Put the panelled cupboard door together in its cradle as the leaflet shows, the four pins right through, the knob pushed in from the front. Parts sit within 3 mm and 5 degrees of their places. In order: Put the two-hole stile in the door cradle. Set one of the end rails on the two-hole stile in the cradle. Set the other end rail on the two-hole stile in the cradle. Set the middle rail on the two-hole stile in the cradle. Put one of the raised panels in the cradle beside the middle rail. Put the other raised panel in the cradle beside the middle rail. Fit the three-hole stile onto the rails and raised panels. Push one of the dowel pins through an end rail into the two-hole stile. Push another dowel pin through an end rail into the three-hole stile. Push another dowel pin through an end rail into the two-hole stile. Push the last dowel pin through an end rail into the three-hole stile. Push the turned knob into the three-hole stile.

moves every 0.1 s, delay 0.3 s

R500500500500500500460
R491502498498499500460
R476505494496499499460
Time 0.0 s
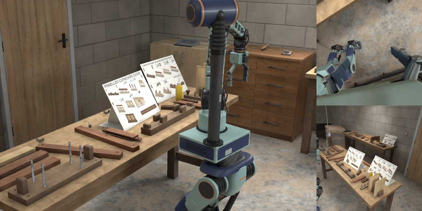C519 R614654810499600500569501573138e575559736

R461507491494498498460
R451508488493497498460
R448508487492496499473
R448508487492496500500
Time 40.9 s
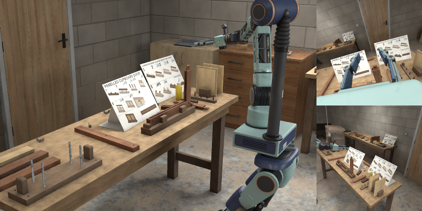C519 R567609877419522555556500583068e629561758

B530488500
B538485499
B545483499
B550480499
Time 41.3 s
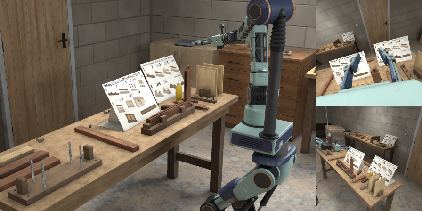C519 R562609885419522555556500583068e624561765

B556478500
B559477500
B562475499
B563475499
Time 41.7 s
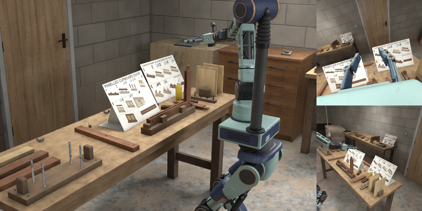C519 R549609904419522555556500583068e611561784

B564475499
B563475499
B560476500
B557477500
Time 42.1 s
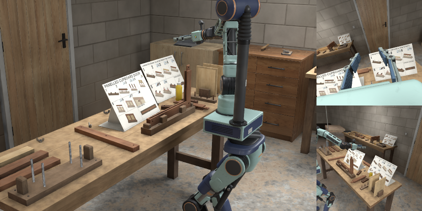C519 R532609929419522555556500583068e594561809

B551480499
B546482499
B540484500
B533487500
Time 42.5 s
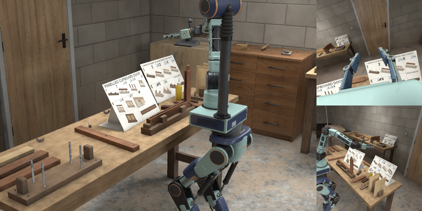C519 R517609952420522555556500583068e579561832

B524491500
B515494500
B507497500
hold
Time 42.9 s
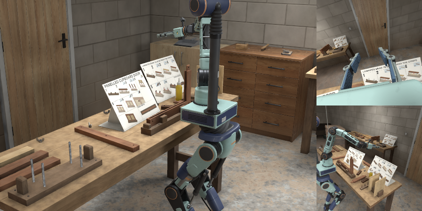C519 R508610965420522555556500583068e570561845

hold
hold
hold
hold
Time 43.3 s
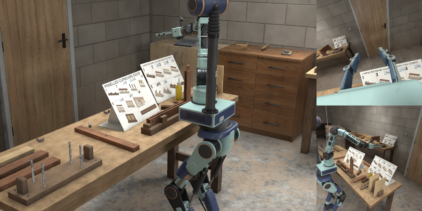C519 R508609966420522555556500583068e569561846

hold
R493508495503500496500
R485515490507501491500
R478520486509501488500
R476523485510501486500
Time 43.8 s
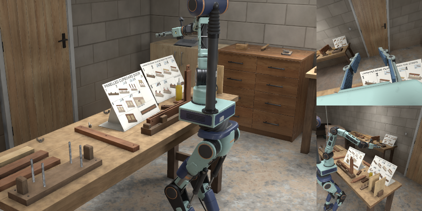C519 R507611966420523556557497582068e569560846

R476525485510501485500
R476525485509501484500
R476524486508501484500
R476524487508500484500
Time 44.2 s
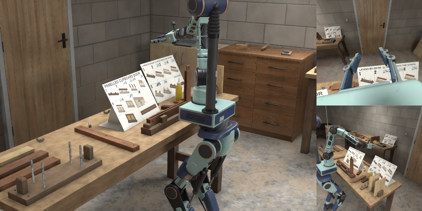C519 R497620959426529561555473579068e566559841

R476524487507500483500
R477523489506500482500
R478522489505499482500
R479522491504498482500
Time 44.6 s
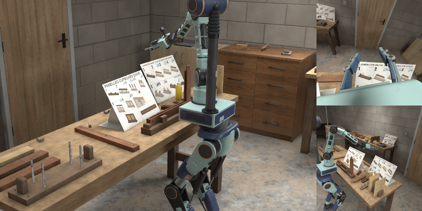C519 R486631953435538566546451574068e562558838

R479522492503497482500
R478522492503497482500
R479521493502497482500
R479521493501496482500
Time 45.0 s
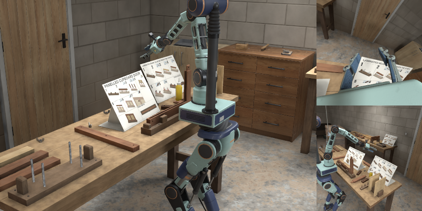C519 R477641949445550567528436571068e555559839

R481521495500496482500
R481521496500496483500
R481522496499495483500
R482522495498495483500
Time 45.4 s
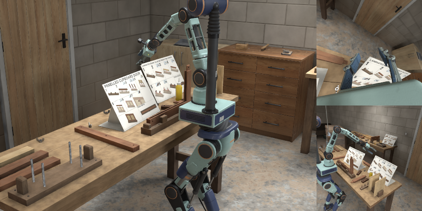C519 R468651946457562565505430571068e544562839

R483522496498495483500
R482522495497494483500
R483523495497493483500
R484523495497493484500
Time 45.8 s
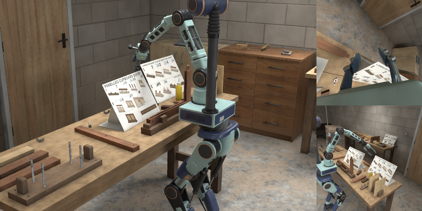C519 R460660944470573561481433572068e535568845

R485524494496493484500
R485524493496492484500
R487525492496492484500
R488525490496492485500
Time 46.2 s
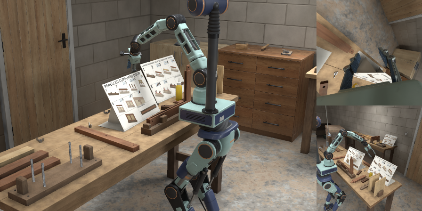C519 R453671941484582555457444571068e526576853

R489525489496492485500
R492525489496493484500
R493526486496492484500
R495527484496492485500
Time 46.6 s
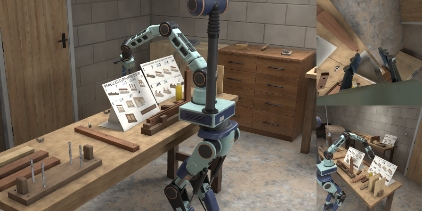C519 R448681937498588548437462568068e516586858

R499527482496492485500
R500530480496492484500
R501531480497493485500
R502531481498494487500
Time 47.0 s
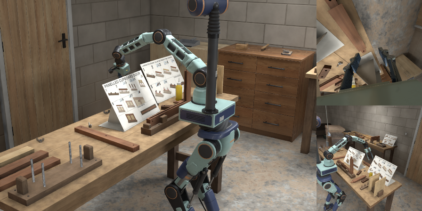C519 R446693930514589543423483561068e507598859

R503528488499496493500
R501524496499498498500
R501514500
R500505500500500500500
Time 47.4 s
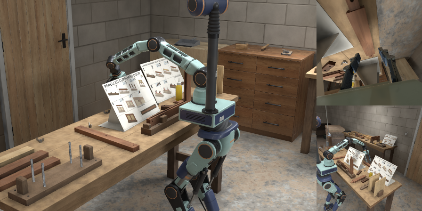C519 R447706922527586543416499554068e500608857

hold
hold
R500506502500501500500
R501513503
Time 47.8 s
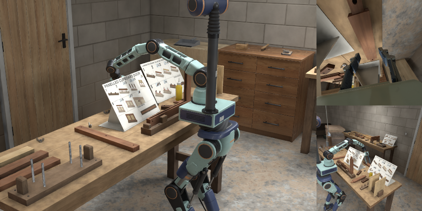C519 R447710922527587542415500553068e499610858

R502517504500501500500
R501515504
R501514503500501500500
R501513503
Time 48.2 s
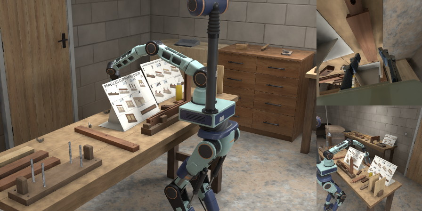C519 R448715923527587542416500554068e498613859

R501509502500501500500
hold
hold
R500499500500500500460
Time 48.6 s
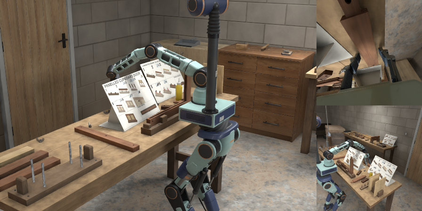C519 R448720925528587541417500556068e497617860

R500500500500500500460
R500500500500500500460
R500500500500500500460
R500500500500500500490
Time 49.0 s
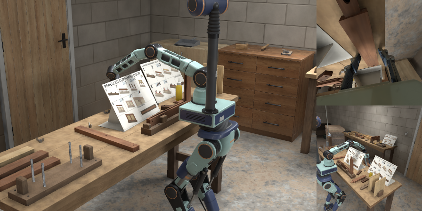C519 R448720925528587542417500556055e497618860

R500500500500500500490
R500500500500500500490
hold
hold
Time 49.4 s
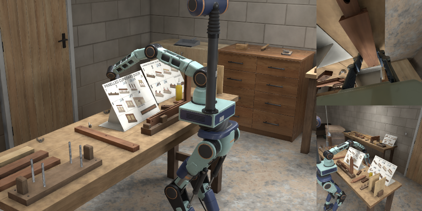C519 R448720925528587541417500556049e497618860

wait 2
R500490500
R500478500
R499467499500500501500
R498463497500501501500
R492458490502504504500
R484456482504506507500
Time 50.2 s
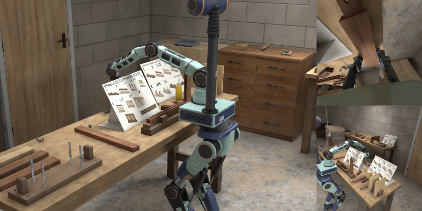C519 R448712925528587542417500556049e499612859

R478460475506508509500
R475468471507510511500
R473474468507511512500
R473476466507511513500
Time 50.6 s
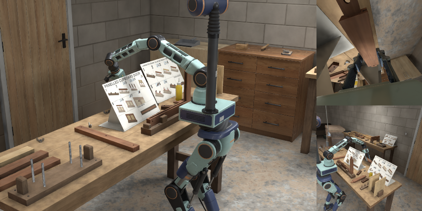C519 R442694918523587544422489562049e500601853

R474477466507510514500
R475477466506509514500
R476477465505509514500
R476476464504510515500
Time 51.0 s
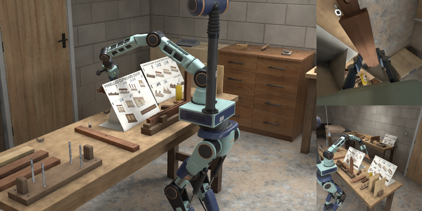C519 R430683903513585551438467571049e500594841

R478476463504509516500
R480475463504509516500
R481475463503508516500
R481475462502508516500
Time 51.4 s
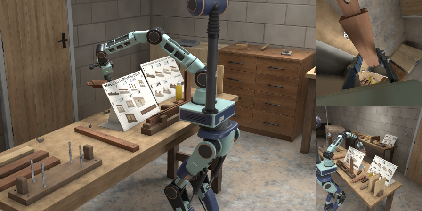C519 R420673887502583555458450576049e501588830

R483475462501508516500
R484474461501508517500
R486474461501507517500
R487473460500506517500
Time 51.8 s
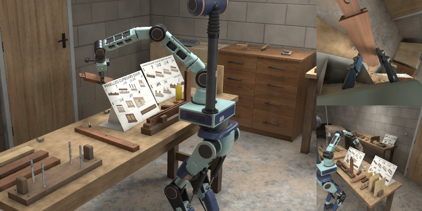C519 R412662870489580559482440578049e504583820

R488473460499506517500
R490473460498506517500
R491474459497506517500
R492474459497506517500
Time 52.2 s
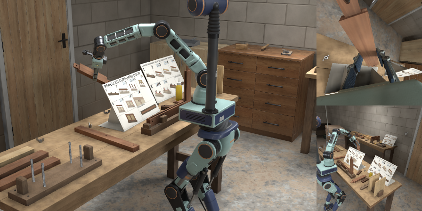C519 R407651853475576560506439579049e510577810

R494473459497505518500
R496473459496504518500
R497472459495504517500
R498473460494504517500
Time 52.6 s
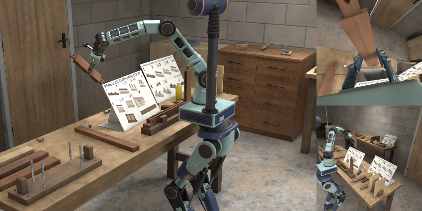C519 R403639835461570560528447580049e517573803

R499474459493504517500
R502473459493503517500
R503473459493503516500
R504473460492502516500
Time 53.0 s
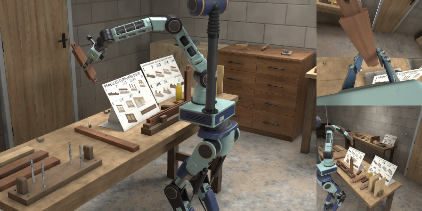C519 R403628817447563556545464582049e524568797

R505474461492502516500
R506476464492501514500
R505480470493501512500
R503486479495501509500
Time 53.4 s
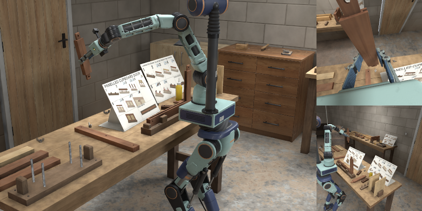C519 R405616799435555552554486583049e532565794

R501493489
hold
R500500500
hold
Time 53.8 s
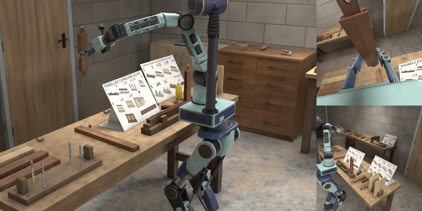C519 R407610789428550548556500583049e536564792

hold
B497498500
B492494500
R502498500500500501500 B487488500
R502498500 B482483500
R501499501 B478480500
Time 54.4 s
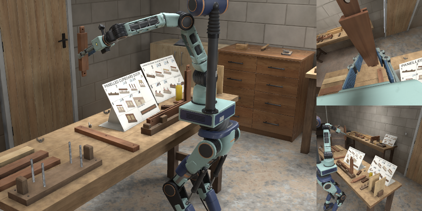C519 R407610789429551548556500583049e538564792

B474476499
B470472499
B467470500
B464468500
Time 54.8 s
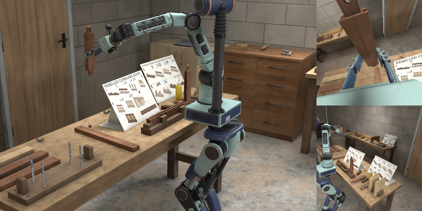C519 R419610791428550548556500583049e550564794

B461465500
B460463499
B460463499
B460463500
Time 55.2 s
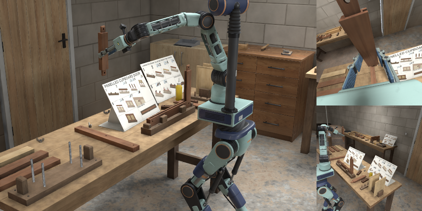C519 R439610794428550549556500583049e571564797

B460464500
B461465500
B463467499
B466469499
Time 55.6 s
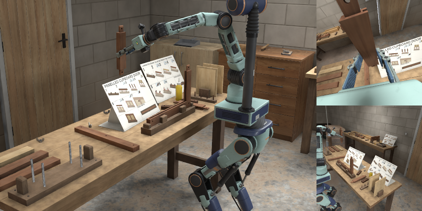C519 R463610797428550549556500583049e595564801

B470472500
B473475500
B477479500
B481483500
